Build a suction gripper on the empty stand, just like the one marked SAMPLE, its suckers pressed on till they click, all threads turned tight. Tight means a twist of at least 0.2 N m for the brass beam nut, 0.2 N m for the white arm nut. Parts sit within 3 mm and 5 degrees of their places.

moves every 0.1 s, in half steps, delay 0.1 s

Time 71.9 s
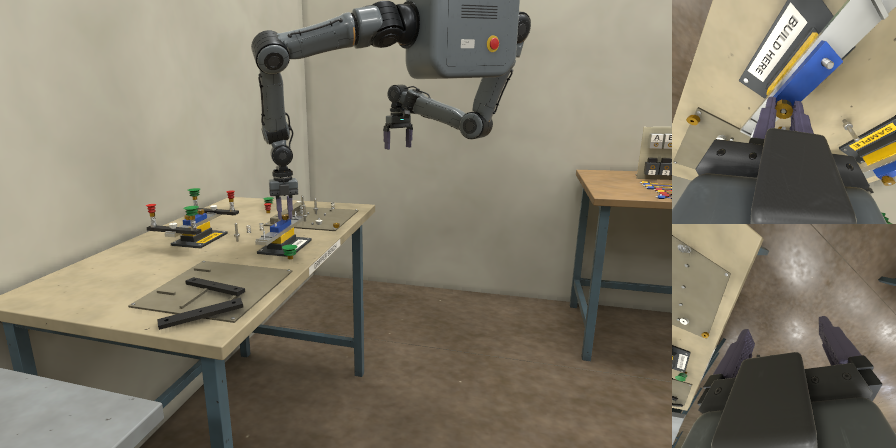C516 R563569776500600500590500544094e627542718 L454613671500600500400500503024e455479632

L499500502500604500500e497492508
L499500502500604500500
L499500502500600500500
L499500502500578500500
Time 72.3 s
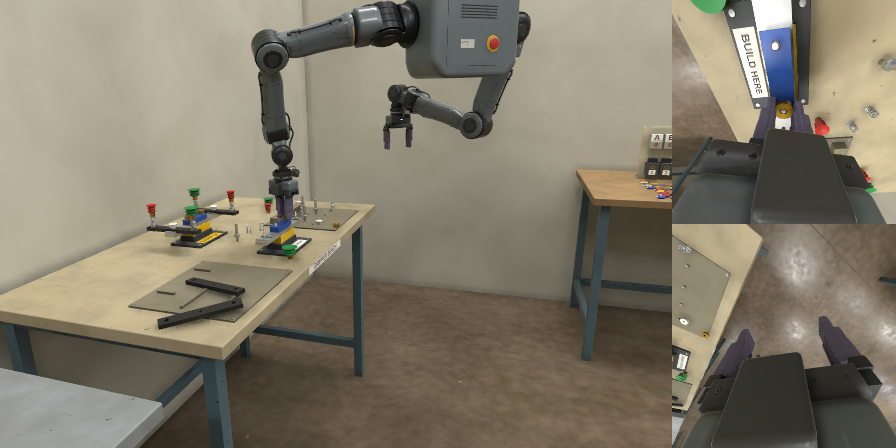C516 R563569776500600500590500544094e627542718 L454613671500600500431500572024e454478633

L500500500500550500511
L500500500500526500500
hold
hold
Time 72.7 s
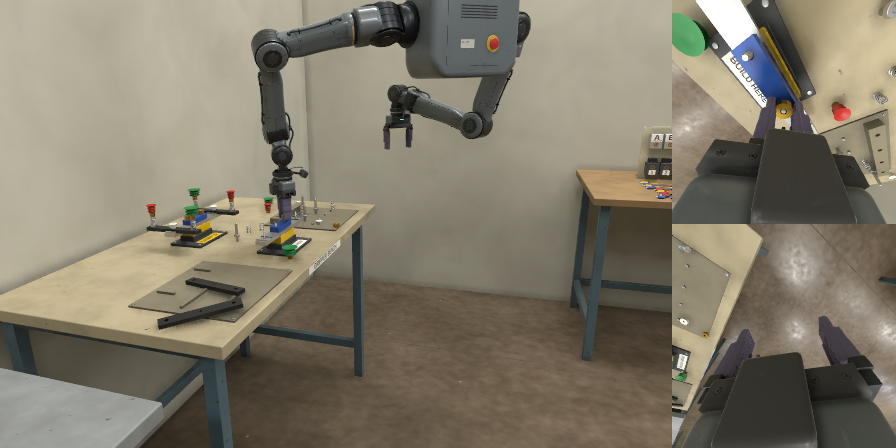C516 R563569776500600500590500544094e627542718 L454613671500600500450500587030e454478633

hold
L500500500
L500500500500498500500
L500500500500484500500
L501500498500466500500
